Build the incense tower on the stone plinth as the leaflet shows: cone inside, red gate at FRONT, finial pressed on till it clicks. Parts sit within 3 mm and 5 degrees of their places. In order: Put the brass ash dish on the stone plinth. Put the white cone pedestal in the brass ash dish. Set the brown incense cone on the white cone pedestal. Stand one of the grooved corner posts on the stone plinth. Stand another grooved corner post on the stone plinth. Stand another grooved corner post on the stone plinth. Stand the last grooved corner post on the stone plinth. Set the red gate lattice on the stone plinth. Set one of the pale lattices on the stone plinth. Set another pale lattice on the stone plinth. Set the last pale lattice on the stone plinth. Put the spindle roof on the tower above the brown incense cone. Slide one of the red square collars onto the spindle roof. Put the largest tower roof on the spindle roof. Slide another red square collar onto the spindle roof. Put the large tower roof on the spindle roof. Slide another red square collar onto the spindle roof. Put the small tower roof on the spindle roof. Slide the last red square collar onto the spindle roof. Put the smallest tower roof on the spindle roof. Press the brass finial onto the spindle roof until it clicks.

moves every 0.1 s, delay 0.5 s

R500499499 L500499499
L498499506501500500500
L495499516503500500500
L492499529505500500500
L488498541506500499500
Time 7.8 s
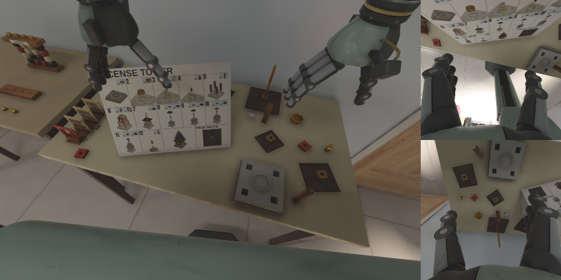C555 R560561318500600499401500511126t500425645i523574647m500574647r477574647e605482257 L455558330499600500599501489126t500576645i523426647m500426647r477426647e400480278

L486497549508500499500
L485497552509500499500
L486497553509500499500
L486497553509500500500
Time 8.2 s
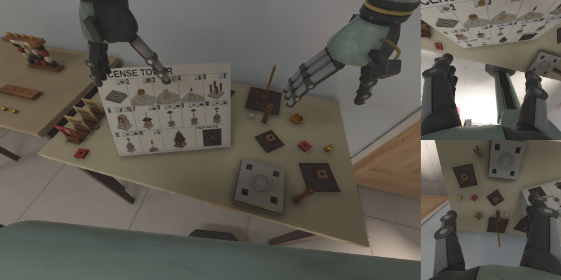C555 R560561318500600499401500511126t500425645i523574647m500574647r477574647e605482257 L453558336499600503599501489126t500576645i523426647m500426647r477426647e400480279

L486497552509500500500e510512522
L486497553509500499500
L486497551509500499500e510516524
L487497548509500499500e510516523
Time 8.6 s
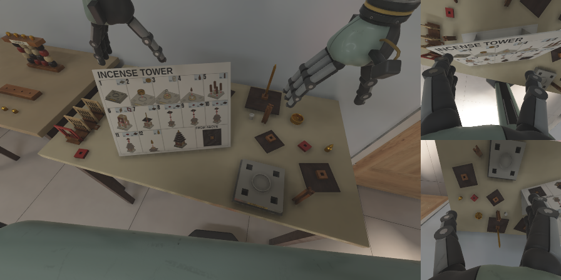C555 R560561318500600499401500511126t500425645i523574647m500574647r477574647e605482257 L448557358501599513599500489126t500576645i523426647m500426647r477426647e403482284

L490498539507500499500e510513519
L493498527505500500500e509511515
L497498514504500500500e505508510
L499498505
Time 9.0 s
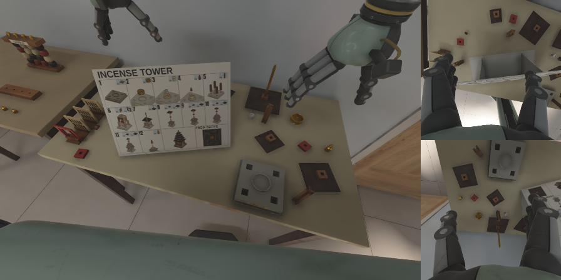C555 R560561318500600499401500511126t500425645i523574647m500574647r477574647e605482257 L442557382502597525599501489126t500576645i523426647m500426647r477426647e408486293

hold
hold
hold
R500500499
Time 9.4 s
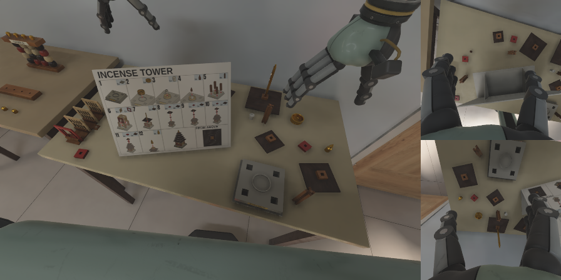C555 R560561318500600499401500511126t500425645i523574647m500574647r477574647e605482257 L438556397503595533599501489126t500576645i523426647m500426647r477426647e412492300

hold
L500499497
hold
hold
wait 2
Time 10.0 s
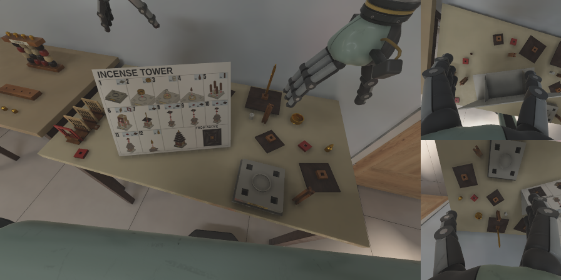C555 R560561318500600499401500511126t500425645i523574647m500574647r477574647e605482257 L438556398503594534599501489126t500576645i523426647m500426647r477426647e412493301

R500498499 L501498499
R500495499e499495502 L500495499e503497503
R500491499e499491502 L500490498e502492503
R500486498e500487503 L500486498e502488503
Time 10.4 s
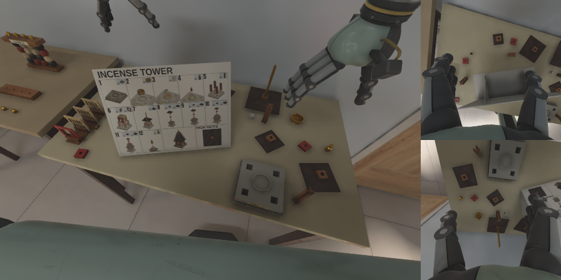C555 R560561318500600499401500511126t500425645i523574647m500574647r477574647e605482257 L438556397503594534599501490126t500576645i523426647m500426647r477426647e412492301

R500482498e500483503 L500482498e503484503
R500479499e499480502 L500479499e504481503
R500476499e497479501 L500476499e505480502
R500475499e497478501 L500475499e505480502
R500477499e498479501 L500476498e504480502
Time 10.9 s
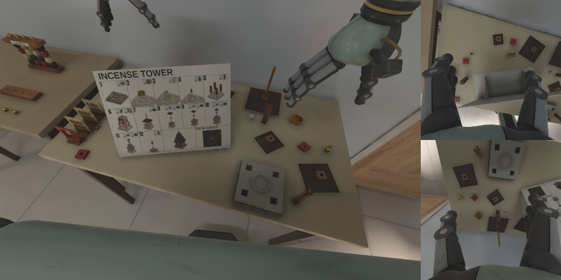C555 R560561318500600499401500511126t500425645i523574647m500574647r477574647e605482257 L438556397503594534599501490126t500576645i523426647m500426647r477426647e412492301

R500478499e499480502 L500478498e503481503
R500481498e499481503 L500481498e502482503
R499480499e499480502 L499480499e503481503
R500481499e499481503 L499480499e503482503
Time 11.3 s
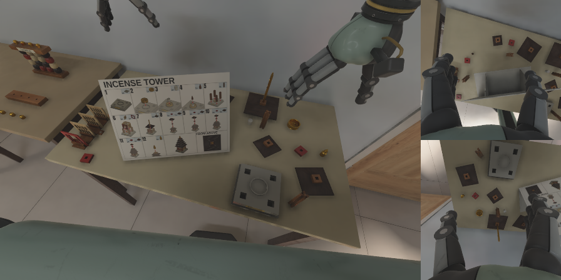C555 R560560318500600499401500511126t500425645i523574647m500574647r477574647e605481256 L438555398503594534599501490126t500576645i523426647m500426647r477426647e412492301

R500479499e499480502 L500479499e503482503
R500480498e499480502 L500480498e503481503
R500480498e499480502 L500480498e503481503
R500479499e499480502 L500479498e503481503
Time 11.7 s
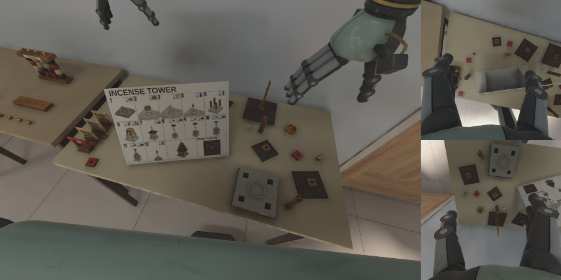C555 R560559318500600499401500511126t500425645i523574647m500574647r477574647e605481256 L438554397503594534599501490126t500576645i523426647m500426647r477426647e412492301

R500479499e499480503 L500479498e503481503
R500480499e499480503 L500479499e503481503
R500479498e499480502 L500478499e503481503
R500480498e499480502 L500480498e503482503
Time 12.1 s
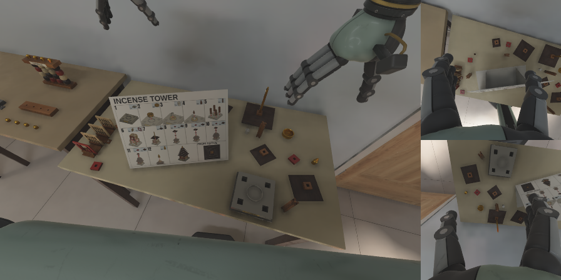C555 R560559318500600499401500511126t500425645i523574647m500574647r477574647e604481256 L438554398503594534599501490126t500576645i523426647m500426647r477426647e412492301

R500479499e499480502 L500479498e503482503
R500480499e499480503 L500480498e503481503
R500480499e499480503 L500480498e503481503
R500480498e499480503 L500480498e503481503
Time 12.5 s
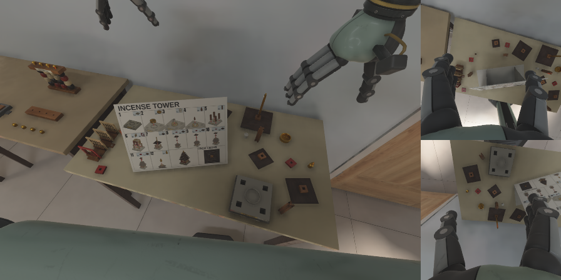C555 R560560318500600499401500511126t500425645i523574647m500574647r477574647e605481256 L438554398503594534599501490126t500576645i523426647m500426647r477426647e412492301

R500478498e499479502 L500478499e504481503
R500479498e499479502 L500478499e504481503
R500480499e499480503 L500479498e503481503
R500479499e499480503 L500479498e503481503
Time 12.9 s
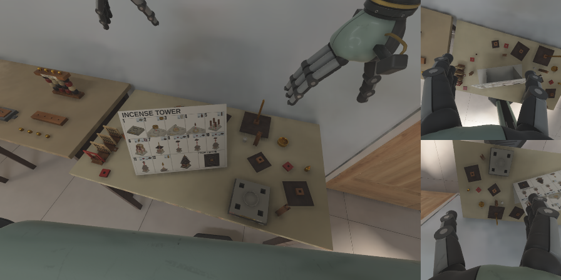C555 R560559318500600499401500511126t500425645i523574647m500574647r477574647e605481256 L438554397503594534599501490126t500576645i523426647m500426647r477426647e412492301

R500478499e498479502 L500478498e503481503
R499479498e498480502 L500480498e503481503
R499481498e499481503 L500482498e503482503
R500485498e500482504 L500484498e501483503
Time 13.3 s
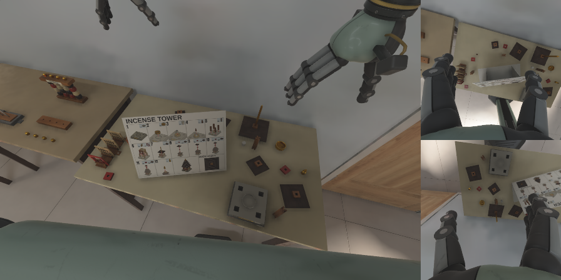C555 R560560318500600499401500511126t500425645i523574647m500574647r477574647e605481256 L438554398503594534599501490126t500576645i523426647m500426647r477426647e412492301

R500489499e501486504 L500488498e501487504
R500493499e500492504 L500493499e502493504
L500497499
hold
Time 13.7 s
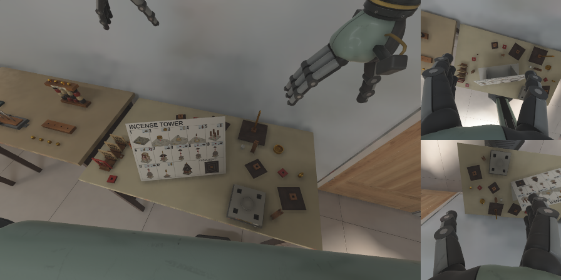C555 R560559318500600499401500511126t500425645i523574647m500574647r477574647e605481256 L438554397503594534599501490126t500576645i523426647m500426647r477426647e412492300

hold
hold
B501500500
B508500503
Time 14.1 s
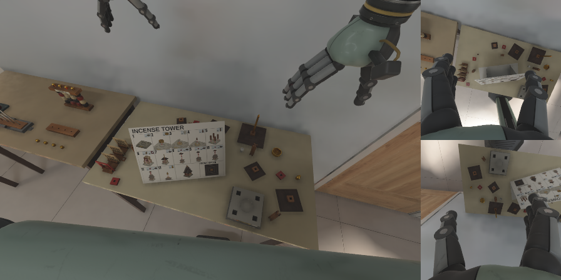C555 R560562318500600499401500511126t500425645i523574647m500574647r477574647e605482257 L438556397503594534599501490126t500576645i523426647m500426647r477426647e411493301

B518501506
B529502509
B537503512
B542504514
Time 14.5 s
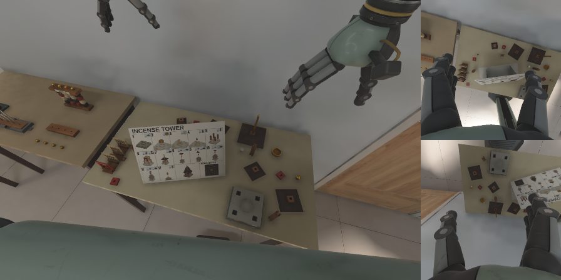C555 R560561318500600499401500511126t500425645i523574647m500574647r477574647e605482257 L438556397503594534599501490126t500576645i523426647m500426647r477426647e411493301

B544504515
B543503514
B538503513
B529502510
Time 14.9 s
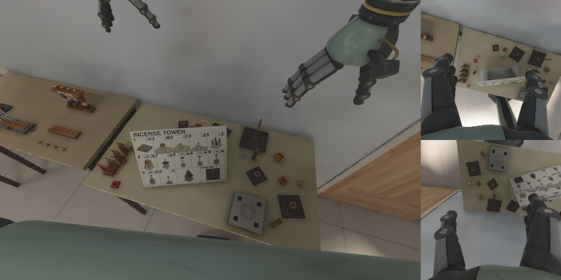C555 R560561319500600499401500511126t500425645i523574647m500574647r477574647e605482257 L438555399503594534599501490126t500576645i523426647m500426647r477426647e412493302

B520501506
B509500503
hold
hold
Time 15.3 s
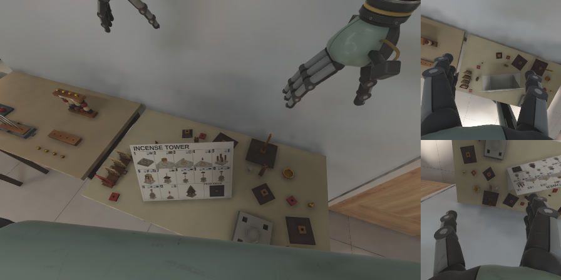C555 R560562318500600498401500511126t500425645i523574647m500574647r477574647e605482253 L438556397503594534599501490126t500576645i523426647m500426647r477426647e412492298

hold
hold
hold
hold
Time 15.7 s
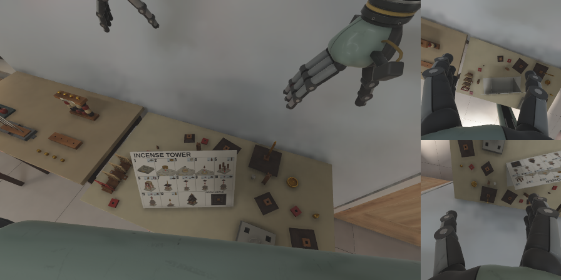C555 R560561317500600499401500511126t500425645i523574647m500574647r477574647e606482254 L438556396503594534599501489126t500576645i523426647m500426647r477426647e411492298

hold
hold
hold
R500499497
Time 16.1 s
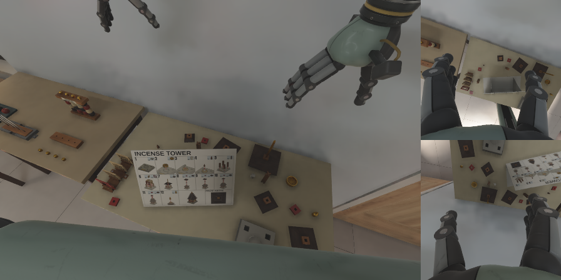C555 R560561318500600499401500511126t500425645i523574647m500574647r477574647e605482257 L438556398503594534599501490126t500576645i523426647m500426647r477426647e411492301

Ri500504499r500504499
Ri500512494r500512494
Ri500518490r500518490
Ri500519489r500519489 L500500499
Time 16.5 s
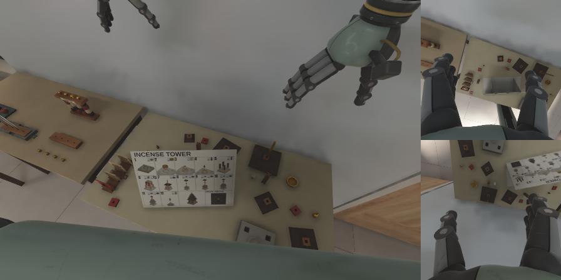C555 R560561318500600499401500511126t500425645i523574647m500574647r477574647e605482256 L438556397503594534599501490126t500576645i523426647m500426647r477426647e411492300

Ri500515491r500515491
Ri500511492r500511492
Ri500508493r500508493
hold
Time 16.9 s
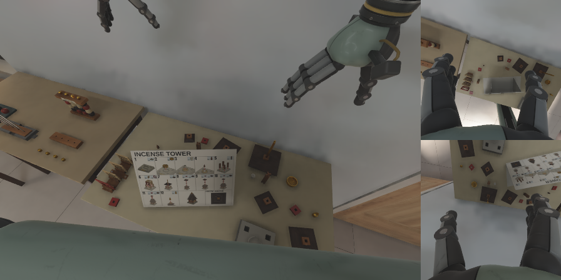C555 R560561318500600499401500511126t500425645i523580644m500574647r477580644e605482257 L438556398503594534599501490126t500576645i523426647m500426647r477426647e412492301

R500500499t500501500m500499500
R506509500500498500500t500505500i500504496m500496500r500504496
R513520501500495500500t500508500m500492500
R522533503500492500500t500510500m500490500
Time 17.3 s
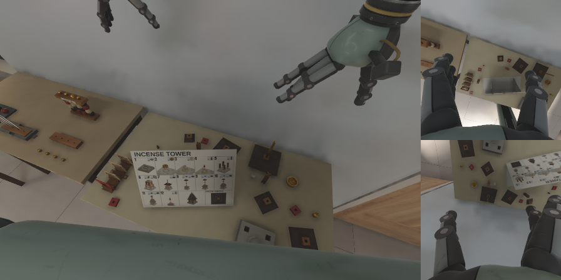C555 R560561318500600499401500511126t500424645i523598633m500574647r477598633e605482257 L438556397503594534599501490126t500576645i523426647m500426647r477426647e411493301

R529543504500490500500t500511500m500489500
R533550504500489500500t500509500m500489500
R534551505501488500500t500508500m500489500e525533510
R534552505501488500500t500506499m500489499e523533509
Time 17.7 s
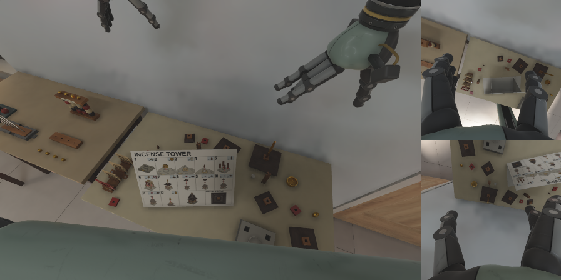C555 R562564318500600499400500508126t500427645i523599633m500571647r477599633e606483257 L438556397503594534599501490126t500576645i523426647m500426647r477426647e412493301

R533551505501488500500t500506499m500489499e522536509
R533551505501488500500t500506500m500490500e521539508
R533552505501488500500t500508500m500495500e520542507
R530552505501489499500t500508500m500496500e517543507
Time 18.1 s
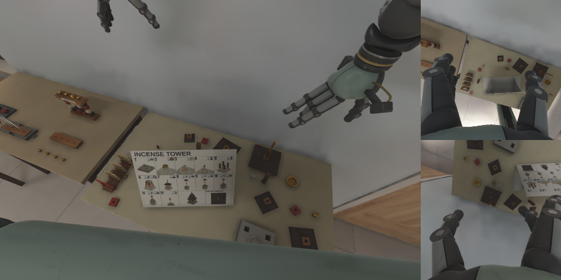C555 R574584320500600498400500493102t500439646i523598633m500558647r477598633e614492260 L438556397503594534599501490126t500576645i523426647m500426647r477426647e411493301

R527554504501490499500t500509500m500498500e514545507
R521557502501492500500t500503500i500504497m500489499r500504497e510545508
R514559502501494500500t500498500i500504496m500499500r500504496e507542508
R507559501t500500499i500504496r500504496e502540511
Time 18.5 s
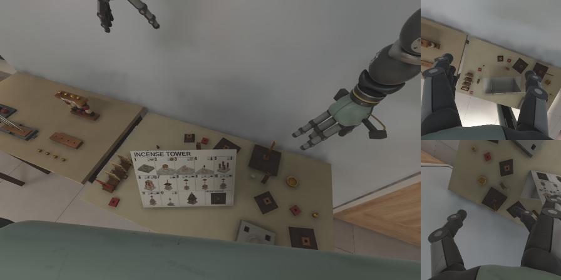C555 R589607323499600499403499475083t500445645i523598633m500546646r477598633e625508263 L438556397503594534599501490126t500576645i523426647m500426647r477426647e411492301

R502561499t500504500e499542512
R499561500e496537514
R498562499t500504500e492538516
R498560500501499500500
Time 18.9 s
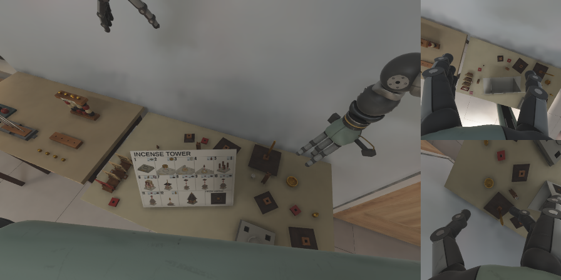C555 R600632324500600499408499462070t500452645i523599632m500540646r477599632e632527265 L438556397503594534599501490126t500576645i523426647m500426647r477426647e411493300

R498561499
R499558500
R499556499
R499544500
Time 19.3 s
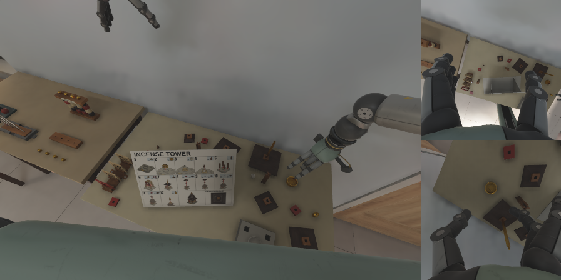C555 R601659324500600499408499460071t500454645i523602629m500542646r477602629e632545270 L438556397503594534599501490126t500576645i523426647m500426647r477426647e411493300

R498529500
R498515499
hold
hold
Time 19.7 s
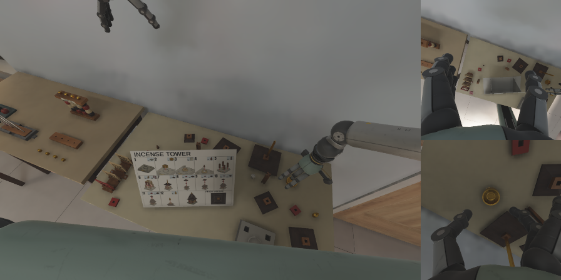C555 R601686324500600499409499460070t500455645i523602629m500542646r477602629e627560276 L438556397503594534599501490126t500576645i523426647m500426647r477426647e411493300

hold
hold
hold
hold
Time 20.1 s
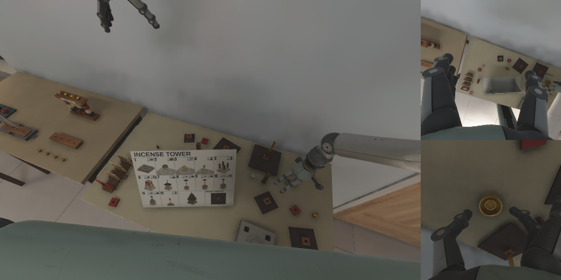C555 R601698324500600499408499460070t500455645i523602629m500542646r477602629e622569279 L438556397503594534599501490126t500576645i523426647m500426647r477426647e411492300

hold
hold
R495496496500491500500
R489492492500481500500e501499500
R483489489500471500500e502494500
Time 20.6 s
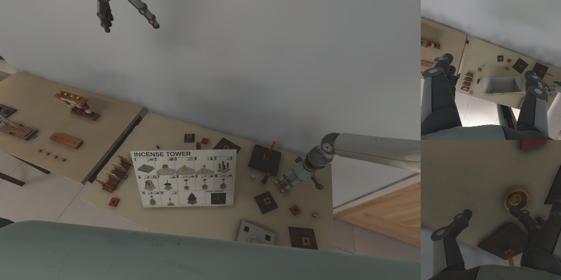C555 R601698324500600500408500460070t500455645i523602629m500542646r477602629e622569279 L438556397503594534599501490126t500576645i523426647m500426647r477426647e411493300

R479488487500464500500e501494501
R478489486500461500500e501496500
R480493486500464500500
R488506491500477500500
R495517497500490500500
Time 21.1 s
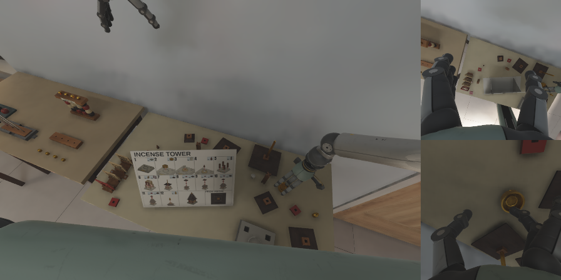C555 R599696323500600499415499448070t500455645i523602629m500542646r477602629e623568279 L438556397503594534599501490126t500576645i523426647m500426647r477426647e411492300

R499514499
R499504499
hold
hold
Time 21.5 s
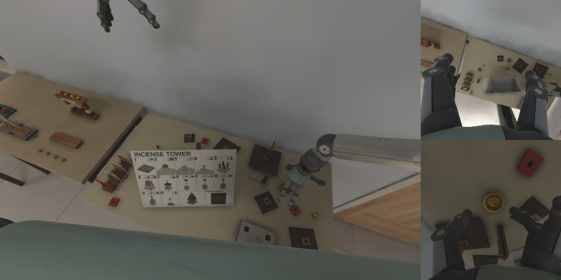C555 R590692318499600499455499411070t500455645i523602629m500542646r477602629e624565278 L438556397503594534599501490126t500576645i523426647m500426647r477426647e411492301

R500499499
hold
R500503500t500503500m500496500
R500511500t500507500m500493500
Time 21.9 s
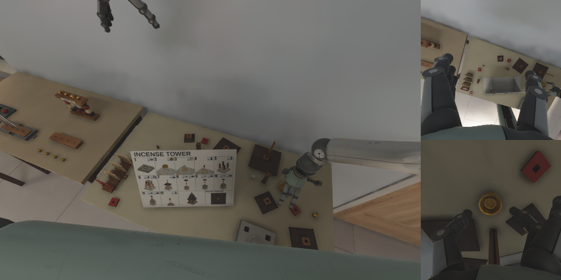C555 R589697317499600499463499407070t500455645i523602629m500542646r477602629e622568280 L438556397503594534599501490126t500576645i523426647m500426647r477426647e411492300

R500515500t500510500m500490500
R499514499t500512500m500488500
R499510499t500508500m500498500
Rt500504499i500499501m500494499r500499501
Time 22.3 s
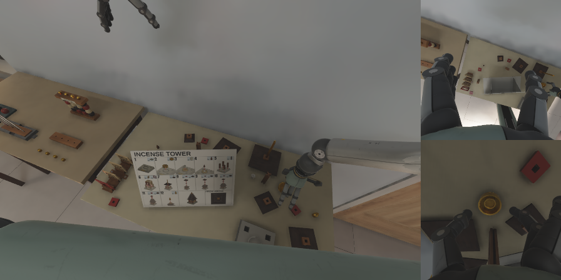C555 R589697317499600499463499407070t500455645i523602629m500542646r477602629e622568280 L438556397503594534599501490126t500576645i523426647m500426647r477426647e411492301

Rt500507499i500496503m500489498r500496503
Rt500510498i500494505m500481496r500494505
Ri500494505m500483496r500494505
Rt500512498i500494505m500483496r500494505
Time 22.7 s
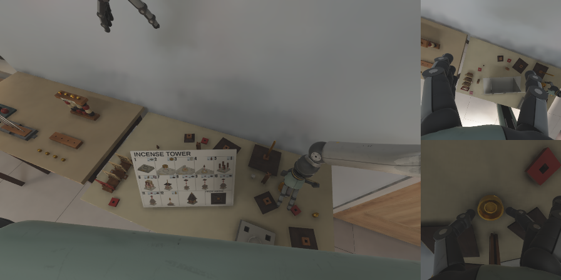C555 R589703317499600499463499407053t500463645i523602629m500534646r477602629e620572281 L438556397503594534599501490126t500576645i523426647m500426647r477426647e411492300

Ri500494505r500494505
Ri500493505r500493505
Ri500493504r500493504
Ri500493504r500493504
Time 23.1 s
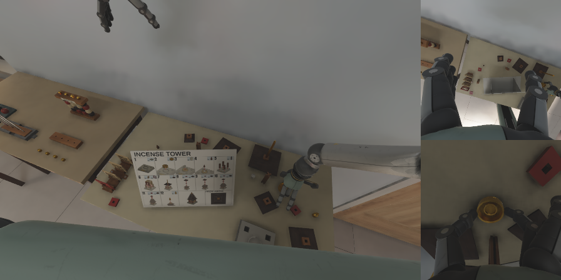C555 R589704317499600499463499407047t500466645i523599631m500530646r477599631e619573281 L438556397503594534599501490126t500576645i523426647m500426647r477426647e411492300

Ri500493504r500493504
R500492499i500493504r500493504
R500479499i500493504r500493504
R494469492i500493503r500493503
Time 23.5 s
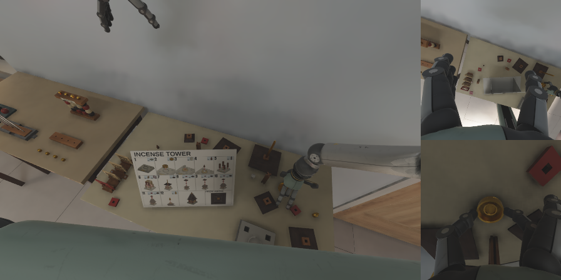C555 R589704317499600499463499407046t500466645i523593637m500530646r477593637e619573281 L438556397503594534599501490126t500576645i523426647m500426647r477426647e411492300

R484465479
R474472465
R466486455
R462495449499500499500
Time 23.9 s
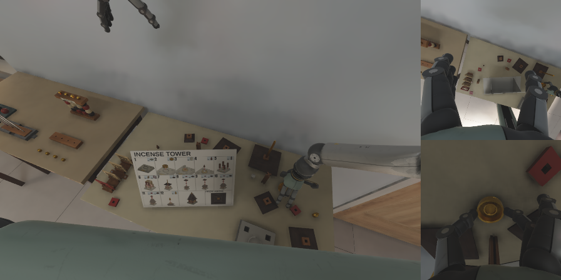C555 R589703317499600499463499407046t500466645i523584642m500530646r477584642e620572281 L438556397503594534599501490126t500576645i523426647m500426647r477426647e411492300

R461498448
R460498448
R461497448
R461497448499500500500e482518514
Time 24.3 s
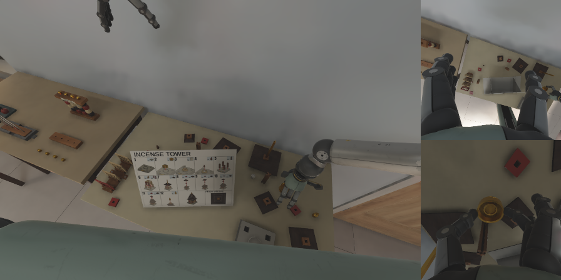C555 R582690309499600500463499407046t500466645i523578645m500530646r477578645e625565276 L438556397503594534599501489126t500576645i523426647m500426647r477426647e411492300

R461497447e475522518
R462499451e471527517
R466503455e468531514
R476509468e474526508
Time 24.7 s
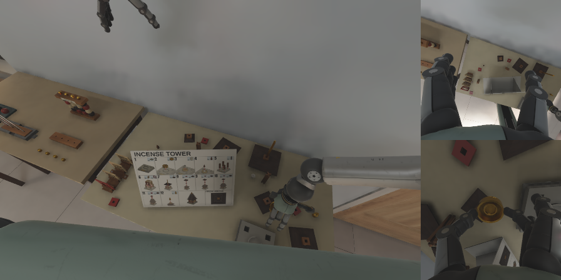C555 R566688287500600499463499407046t500466645i523577645m500530646r477577645e624570276 L438556397503594534599501490126t500576645i523426647m500426647r477426647e411493301

R489515484
R498514496
R501507499
hold
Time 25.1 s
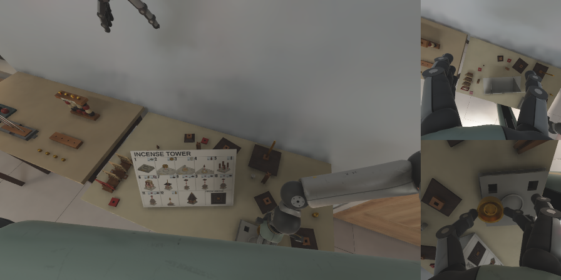C555 R549687266500600499463499407046t500467645i523577645m500530646r477577645e614581282 L438556397503594534599501490126t500576645i523426647m500426647r477426647e411493301

hold
hold
R500500499
R501501499
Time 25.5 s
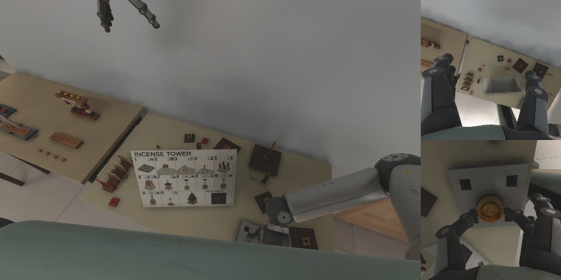C555 R542693257500600498463499407046t500467645i523577645m500530646r477577645e608589284 L438556398503594534599501490126t500576645i523426647m500426647r477426647e412493301

R501502499
R500502499
R500502499
R500503499
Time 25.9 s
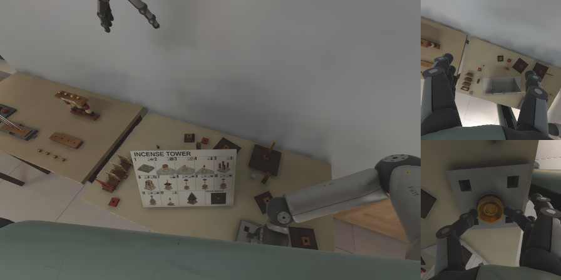C555 R542693257500600498463498407046t500467645i523577645m500530646r477577645e607589283 L438556397503594534599501490126t500576645i523426647m500426647r477426647e412493301

R500503499
R500502500
R500501500
hold
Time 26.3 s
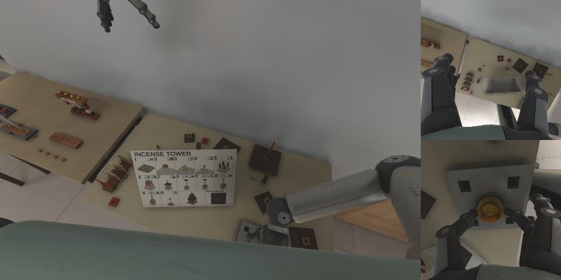C555 R542694257500600498463498407046t500467645i523577645m500530646r477577645e608590283 L438556397503594534599501490126t500576645i523426647m500426647r477426647e411493301

hold
R500500499t500508498m500487497
Rt500503499m500496499
Rt500499500m500501500
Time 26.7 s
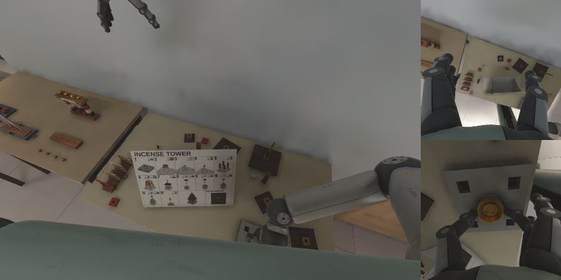C555 R542696257500600498463498407046t500467645i523577645m500530646r477577645e608590283 L438556397503594534599501490126t500576645i523426647m500426647r477426647e412493301

hold
Rt500499500
Rt500499500m500501500
Rt500497500i500502499m500503500r500502499
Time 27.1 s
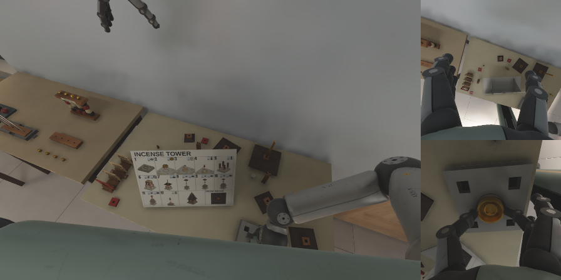C555 R542696257500600498463498407046t500467645i523577645m500530646r477577645e608590283 L438556398503594534599501490126t500576645i523426647m500426647r477426647e412493301

Rt500493500i500509496m500508500r500509496
Rt500493500i500516491r500516491
Rt500496500m500505500
Ri500513491r500513491
Ri500509493r500509493
R500498499i500507495r500507495
R500490499
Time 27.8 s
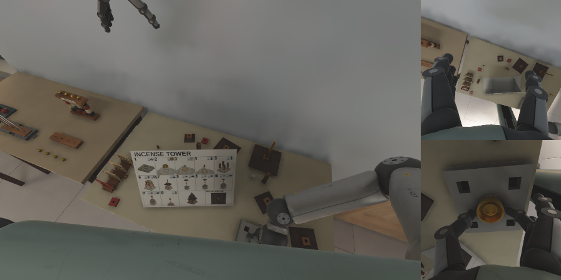C555 R542696257500600498463498407057t500462645i523582643m500536646r477582643e608590283 L438556397503594534599501490126t500576645i523426647m500426647r477426647e412493301

R501481502i500503498r500503498
R506477511500503500500i500503498r500503498
R513478521500507500500i500503498
R521482535500512500500
